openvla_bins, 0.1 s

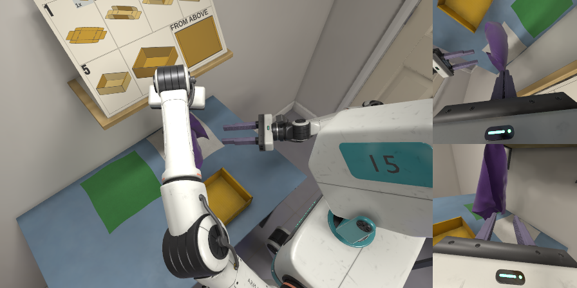R 35 -35 944, -97 5 23, 9 -83 54, 48. L -102 -97 761, -7 9 99, -100 -2 -7, 2. Base. Camera 969, 2 -54 -84

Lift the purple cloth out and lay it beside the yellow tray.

128 128 128 128 128 128 97 128 128 128 128 128 128 0 128 128 128
